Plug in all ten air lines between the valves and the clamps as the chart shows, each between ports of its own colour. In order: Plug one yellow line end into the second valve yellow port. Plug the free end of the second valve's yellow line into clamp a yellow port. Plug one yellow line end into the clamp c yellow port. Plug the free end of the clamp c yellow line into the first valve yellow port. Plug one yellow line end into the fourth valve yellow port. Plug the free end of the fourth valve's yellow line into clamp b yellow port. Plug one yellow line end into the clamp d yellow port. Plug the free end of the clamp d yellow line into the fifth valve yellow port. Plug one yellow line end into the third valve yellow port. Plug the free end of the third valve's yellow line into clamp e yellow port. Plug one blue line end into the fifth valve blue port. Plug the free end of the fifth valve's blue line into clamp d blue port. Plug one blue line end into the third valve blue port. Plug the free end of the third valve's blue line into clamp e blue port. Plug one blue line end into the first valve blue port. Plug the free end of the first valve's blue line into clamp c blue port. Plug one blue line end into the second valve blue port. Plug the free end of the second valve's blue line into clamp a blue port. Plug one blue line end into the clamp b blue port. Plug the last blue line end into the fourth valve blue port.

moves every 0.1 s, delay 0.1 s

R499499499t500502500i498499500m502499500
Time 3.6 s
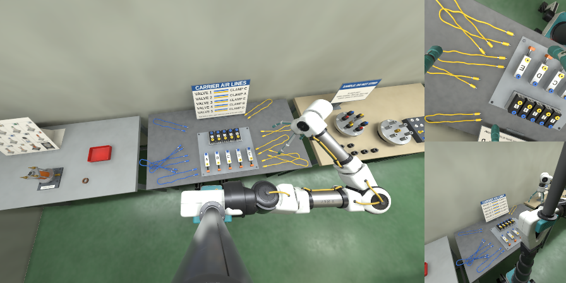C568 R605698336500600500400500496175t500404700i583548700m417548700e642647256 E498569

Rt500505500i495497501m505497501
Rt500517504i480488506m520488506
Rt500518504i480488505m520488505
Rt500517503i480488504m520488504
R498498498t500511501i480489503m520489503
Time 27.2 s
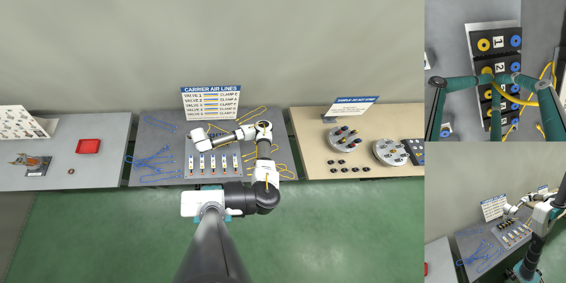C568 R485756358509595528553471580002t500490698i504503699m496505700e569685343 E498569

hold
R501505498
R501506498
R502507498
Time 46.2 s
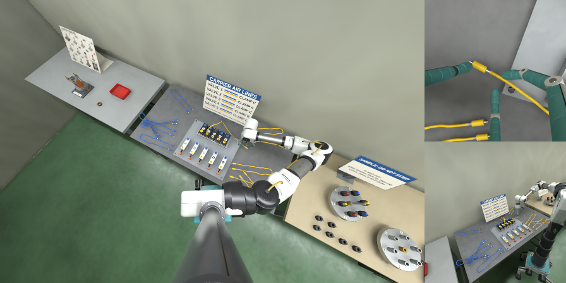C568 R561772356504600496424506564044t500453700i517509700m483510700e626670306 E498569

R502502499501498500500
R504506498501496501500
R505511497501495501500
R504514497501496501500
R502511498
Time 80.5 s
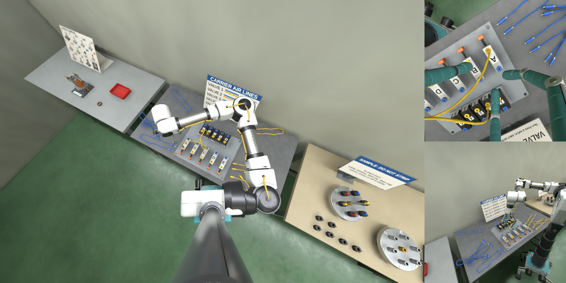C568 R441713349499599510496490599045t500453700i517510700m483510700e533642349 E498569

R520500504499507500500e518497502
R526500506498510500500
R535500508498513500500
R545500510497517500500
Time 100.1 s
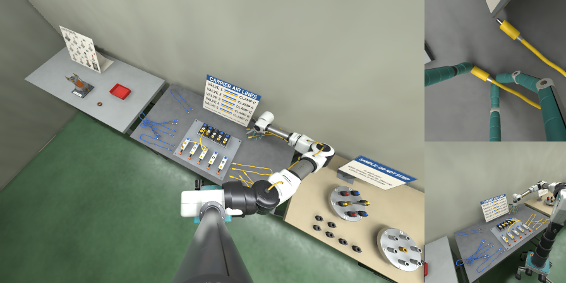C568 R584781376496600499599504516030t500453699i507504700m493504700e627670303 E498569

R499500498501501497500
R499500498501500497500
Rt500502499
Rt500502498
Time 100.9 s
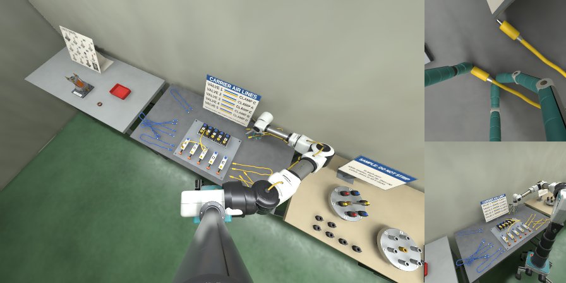C568 R584781376498600500599502516030t500453698i507504700m493504700e627670303 E498569

Rt500501502
R500499499499500502500t500503502
R500499499499500506500t500503502
R502499500498500510500t500503502
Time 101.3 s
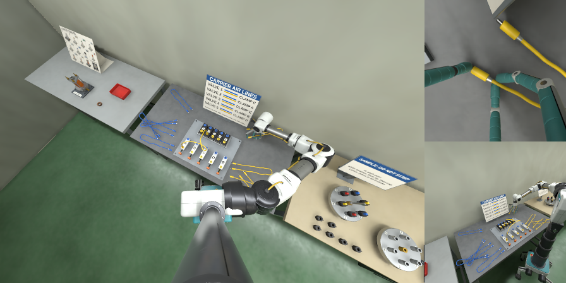C568 R584781376497600500599503516029t500453700i507504700m493504700e628670303 E498569

R502498500498500514500
R503498500497500518500t500502499
R503498500497500521500t500498498
R504498500497500523500t500497497
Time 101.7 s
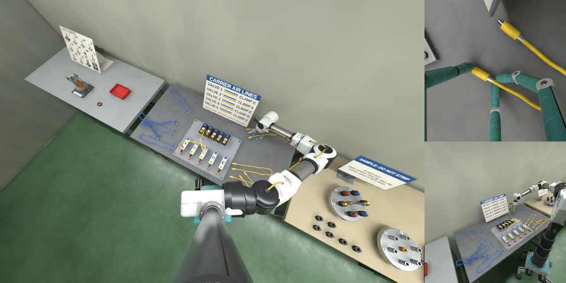C568 R584781375480598496597521515028t500455701i507504700m493505700e629670300 E498569

R504499500497500523500
R504499500496500523500t500500499
R504500500496500523500t500501501
R504500501497500521500
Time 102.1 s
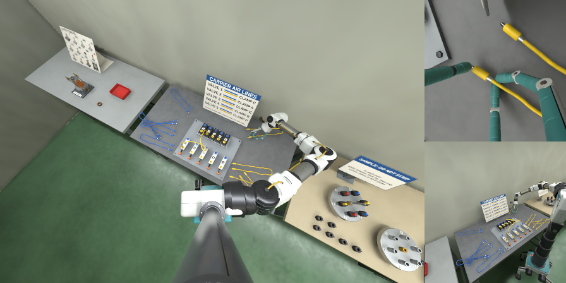C568 R584781376454588492587547514030t500452698i507503700m493504700e628673301 E498569

R503500500498500519500
R502499499498500515500e488513513
R501499499499500511500
R500499499499500506500
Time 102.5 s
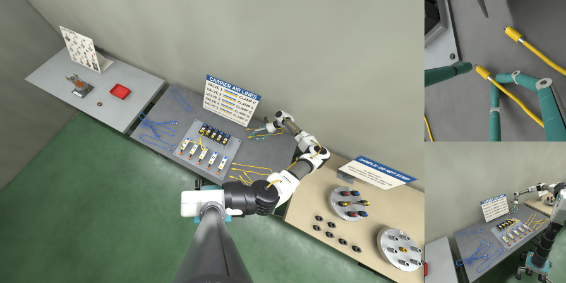C568 R584780376436576490575565512029t500453699i507503700m493504700e625677304 E498569

hold
hold
hold
Rt500510500
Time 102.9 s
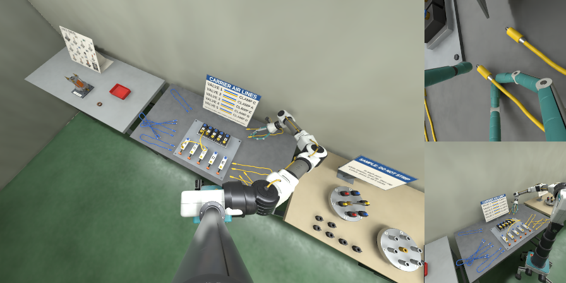C568 R584780376433573489573568512029t500453699i507503700m493504700e624678305 E498569

Rt500506501
Rt500506501
Rt500506501
Rt500507501
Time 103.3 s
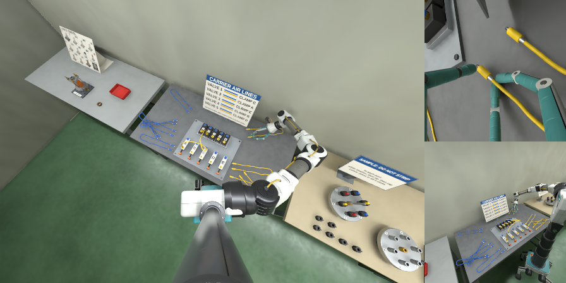C568 R584780376433574489573568511025t500460700i507503700m493504700e624678305 E498569

Rt500508500
Rt500508500
Rt500508500
Rt500508500
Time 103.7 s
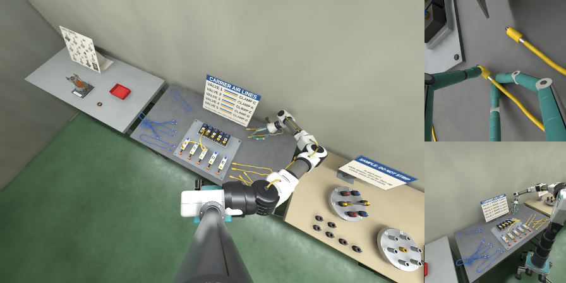C568 R584780376433574489573568511018t500470701i507503700m493504700e624678305 E498569

Rt500508500
Rt500509499
Rt500509499
Rt500509499
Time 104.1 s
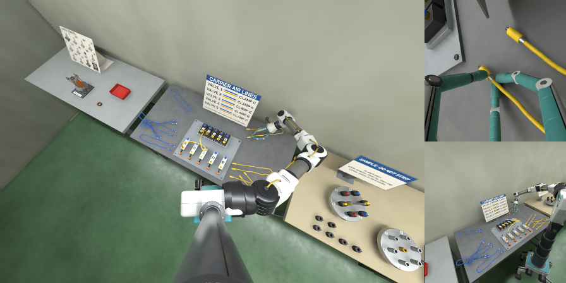C568 R584780376433574489573568511010t500482700i507503700m493504700e624678305 E498569

Rt500504499
Rt500505499i494497499m506497499
Rt500501499
R498493499m506496499
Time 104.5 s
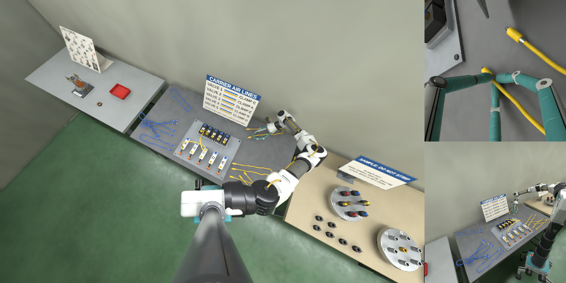C568 R584780376433574489573568511005t500488700i506503700m493504701e624678305 E498569

R498485499i493497499m507496499
R499477499i493497499m503498499
R499474498i495498498m505497498
R499478498t500508498i487494494m514493494
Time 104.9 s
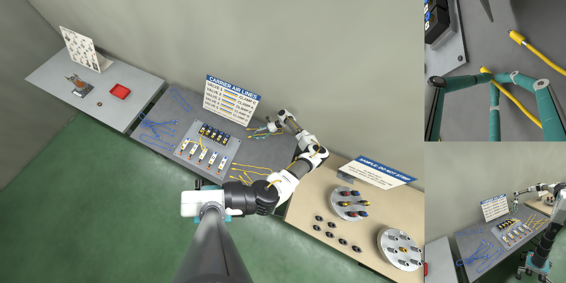C568 R584776376433574489573568511005t500487699i506502702m493503702e626675303 E498569

hold
R499494499
hold
hold
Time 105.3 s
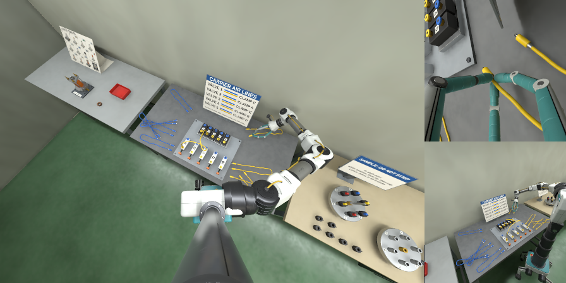C568 R584772376433574489573568511003t500488699i506502701m494502701e627673302 E498569

R499497498
R499491498
R499482499
R499470499
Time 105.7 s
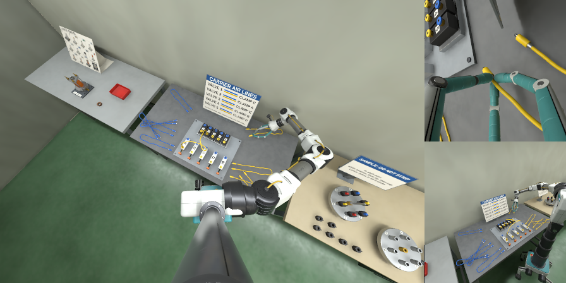C568 R584771375433574489573568511003t500488699i506502701m494502701e627673301 E498569

R498461499
R499453499
R498450498
R499447498e508480489
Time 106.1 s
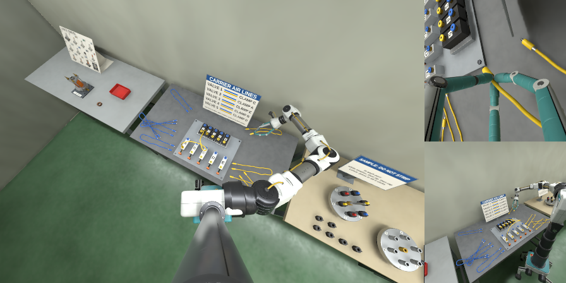C568 R584757376433574490573568511003t500488699i506502701m494502701e631667297 E498569

R498447499e506481493
R499446499
R498446499
R499447498
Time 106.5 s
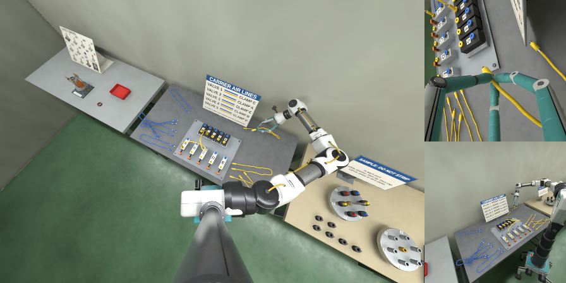C568 R584740376433574490573567511003t500488699i506502701m494502701e634661293 E498569

R499447498
R499449498
R498453499
R498461499
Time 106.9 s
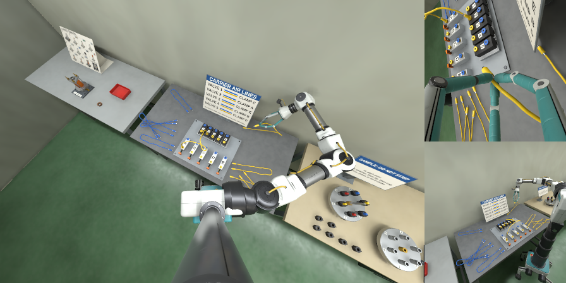C568 R584722376433574490573568511003t500489699i506502701m494503701e635657291 E498569

R499470499
R499482498
hold
hold
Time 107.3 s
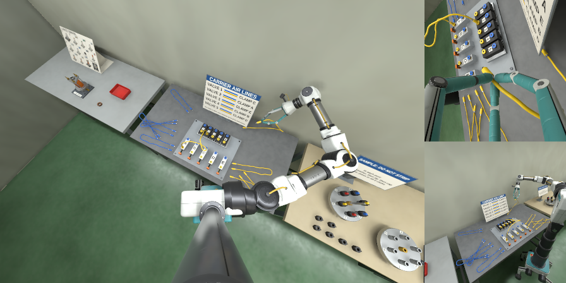C568 R584713376433574490573568511003t500489699i506502701m494503701e635655291 E498569

hold
B499500501
B492501508
B478503520
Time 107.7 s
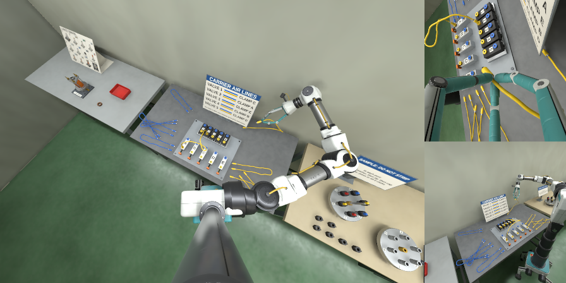C568 R584713375433574489573568511003t500489699i506502701m494503701e635655290 E498569

R498497497 B463505534
B452506545
B445507551
B442507553
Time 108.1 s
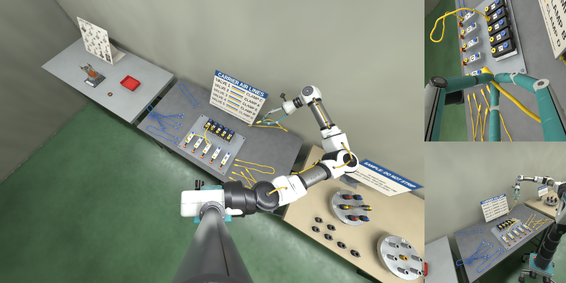C568 R583713375433573489573568511003t500489699i506502701m494503701e634655290 E498569

B446506549
B455505541
B468504530
B483502516
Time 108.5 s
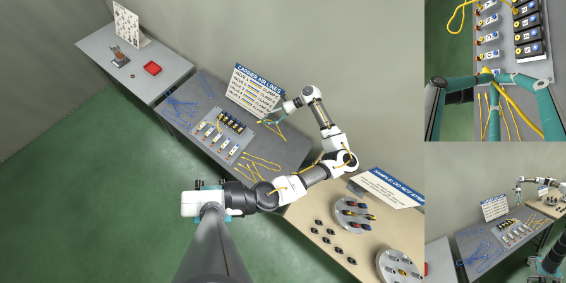C568 R585712376433574489573568512003t500489699i506502701m494503701e636655292 E498569

hold
hold
hold
hold
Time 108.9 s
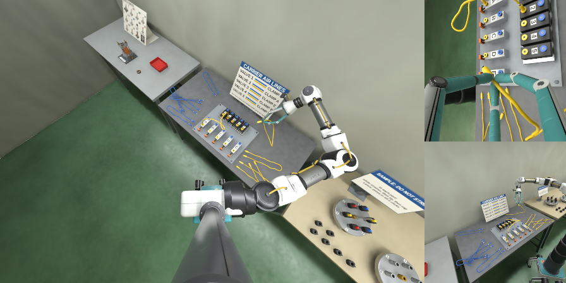C568 R584713376433573489573568511003t500489699i506502701m494503701e635655291 E498569

hold
hold
hold
hold
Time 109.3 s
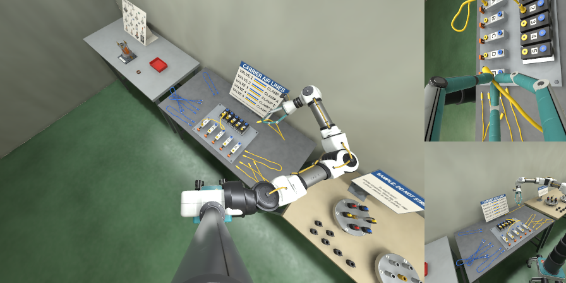C568 R584713376433574489573568511003t500489699i506502701m494503701e635655291 E498569

hold
hold
R493498498501499498500
R487498498501499495500
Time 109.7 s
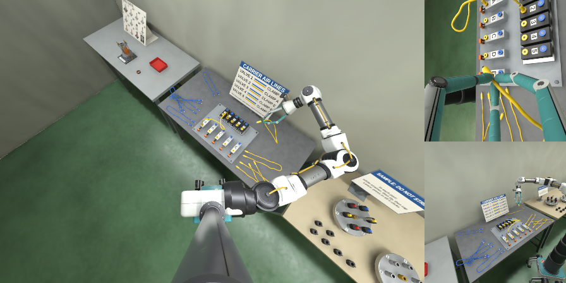C568 R584713376433574489573568511003t500489699i506502701m494503701e635655291 E498569

R478497497502497491500
R470497496503496488500
R460496496504495484500
R453496495505494481500
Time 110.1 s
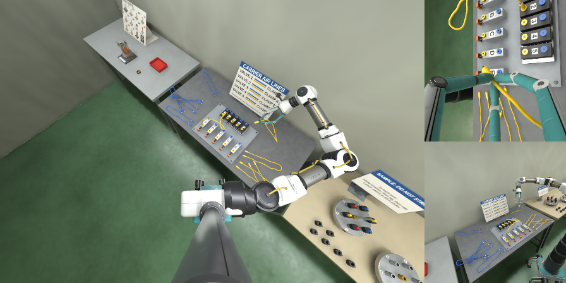C568 R577713375442581489579559516003t500489699i506502701m494503701e634654292 E498569

R448496494506494479500
R446497494507493479500
R446496494508493479500
R447497494508493480500e481493534
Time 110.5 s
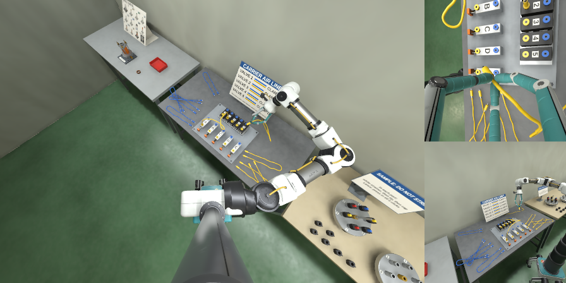C568 R563713374461592491588540524003t500489699i506502701m494503701e632654298 E498569

R447497493509493480500
R447498493509493480500
R446498492509493480500
R446498493509493480500
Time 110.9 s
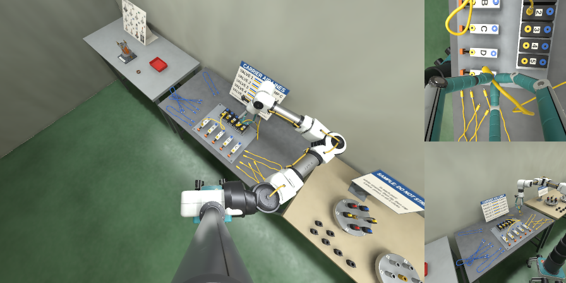C568 R547712372485599498593515535003t500489699i506502701m494503701e624651311 E498569

R447499492510492480500
R447499492511492481500
R447499492511492481500e446486543
R448501492511492481500e440473540
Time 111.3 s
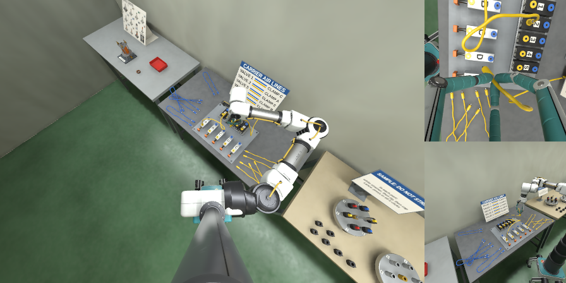C568 R529713371511599511589485544003t500489699i506502701m494503701e603648332 E498569

R450506492512493482500e435465535
R454515492511493484500e435472529
R465525493509495488500
R478533496505496492500
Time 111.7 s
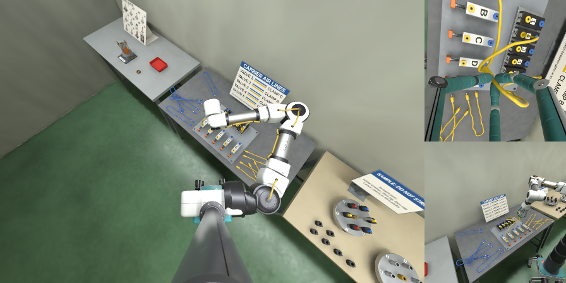C568 R514716369530592525579461548003t500489699i506502701m494503701e581639344 E498569

R490538498
R497539498501499499500
R500539498
R500538498
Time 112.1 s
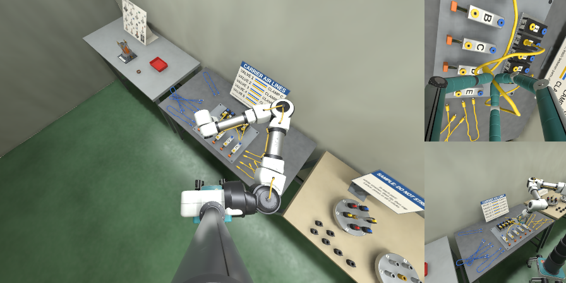C568 R511727369534590529576456548003t500489699i506502701m494503701e577644346 E498569

R499538499e497521502
R498538499
R498535499
R498530499e500526499
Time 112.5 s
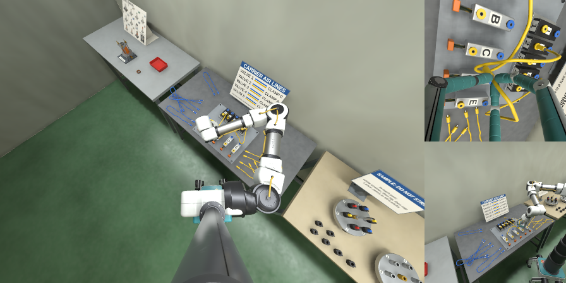C568 R511741369534590529576456548003t500489699i505502701m494503701e575652347 E498569

R499519499e503521498
hold
hold
hold
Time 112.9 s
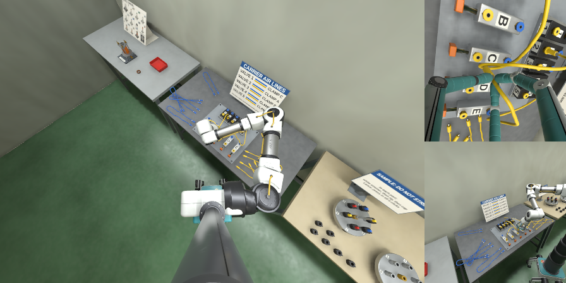C568 R511749369534590529576456548003t500489699i505502701m494503701e574659346 E498569

hold
hold
R498500499
R496505500499501498500
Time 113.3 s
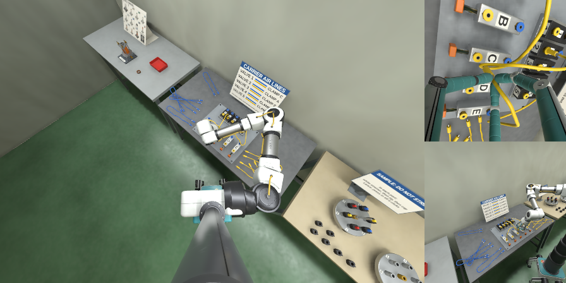C568 R511749369533590529576456548003t500489699i505502701m494503701e574659346 E498569

R493511501498502496500
R491515502497503494500
R491516502497503494500
R494514501
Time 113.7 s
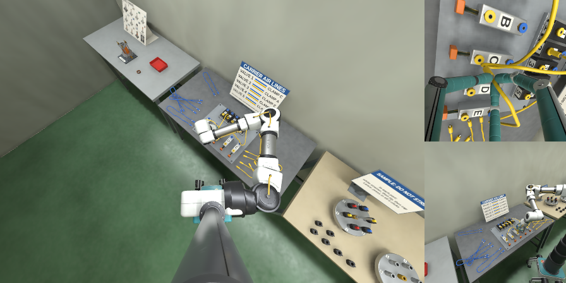C568 R509753370538589526575454548003t500489699i505502701m494503701e568662348 E498569

R497511500499501498500
R499509499
R499508499
R499507499
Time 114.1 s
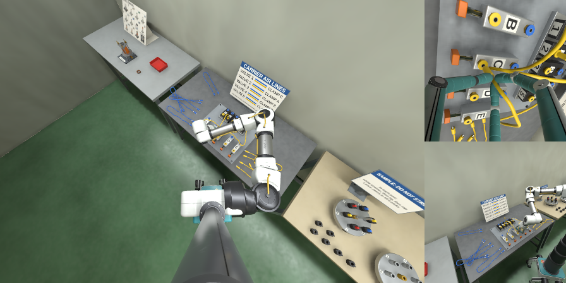C568 R509757370541588524574453547003t500489699i505502701m494503701e566665348 E498569

R499506498
R499505498
Rt500506498
R500503499
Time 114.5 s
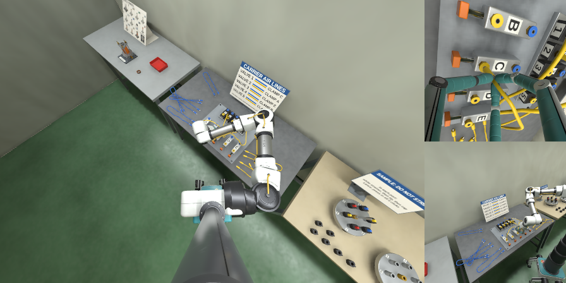C568 R509759370541588524574452547003t500489699i505503701m495503701e566666348 E498569

hold
hold
R501504499
R502506498
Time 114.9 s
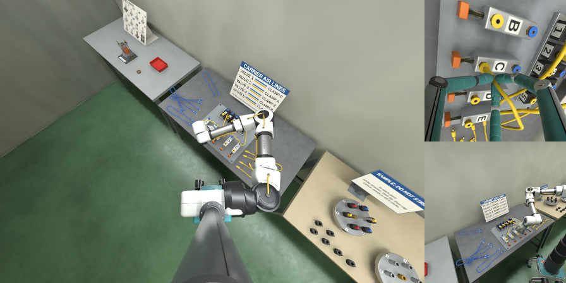C568 R509759370541588524574452547003t500489699i505503701m495504701e566666348 E498569

R502507498
R502507498
hold
hold
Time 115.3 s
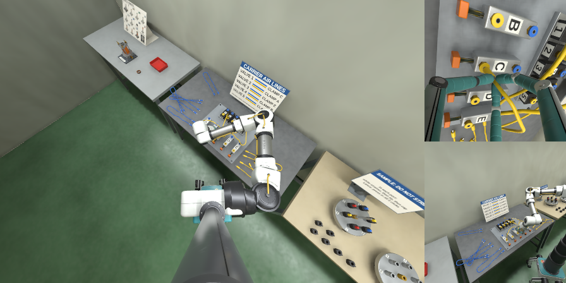C568 R509759371541588525574452547003t500491698i505504701m495505701e566666348 E498569

hold
hold
R501507498
R501508498e500501500
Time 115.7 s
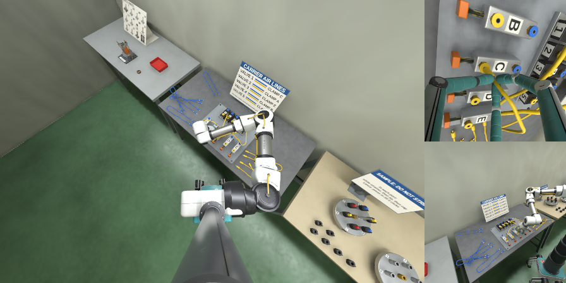C568 R509759371541588525574452547003t500491698i505505701m495505701e566666348 E498569

R501510498
R501509498
R500507498
hold
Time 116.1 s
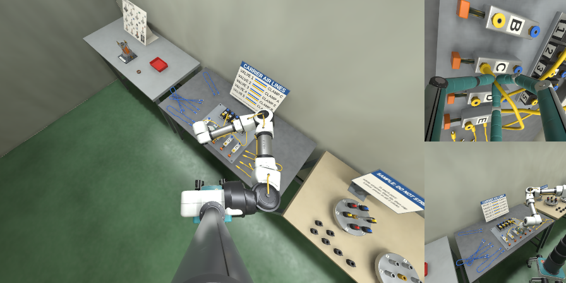C568 R509760371541588525574452547003t500491698i505505701m495505701e566666349 E498569

hold
hold
R501503499
R500500499
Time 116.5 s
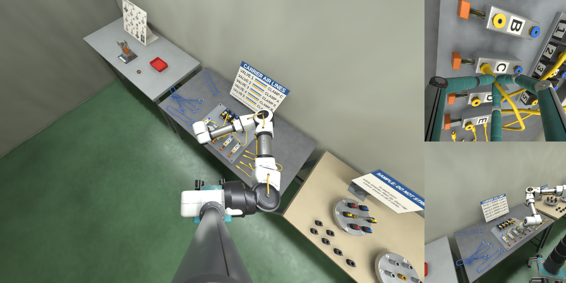C568 R509760371541588525574452547003t500492698i505505701m495505701e566666349 E498569

R499497499
R498495499
R498495499
hold
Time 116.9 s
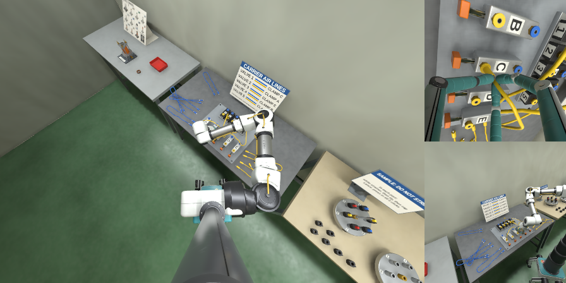C568 R509759370541588524574453547002t500490698i505504701m495504701e566665348 E498569

hold
R499497499
hold
Rt500495500i505502499m496502499
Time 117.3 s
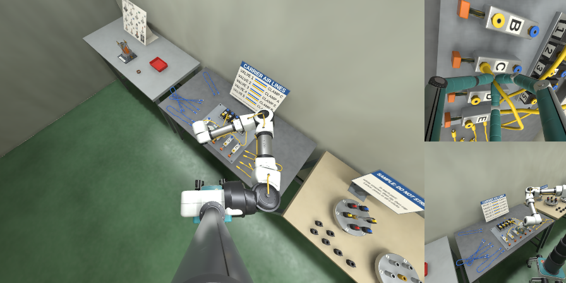C568 R509759370541588524574453547002t500490698i505503701m495503701e566665348 E498569

Rt500494500
Rt500494500m496503499
Rt500492501i504503499m496503499
Rt500491501i504503499m495503499
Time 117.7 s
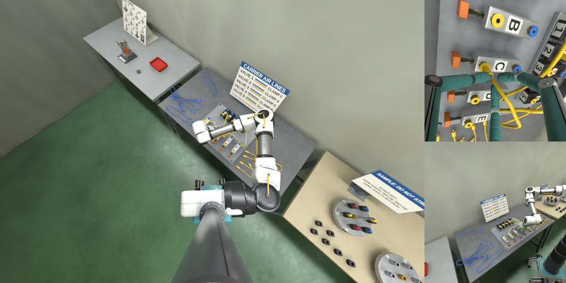C568 R509759370541588524574453547015t500482699i510506700m490506700e566665348 E498569

Rt500490501i505503499m495503499
Rt500491501i506503500m495503500
Rt500491501
Rt500491500
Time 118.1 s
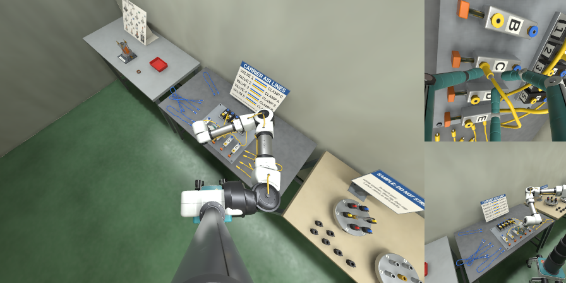C568 R509759370541588524574453547031t500471700i516509699m484509699e565665348 E498569

Rt500492500m499500500
Rt500492499
Rt500492499
Rt500492499
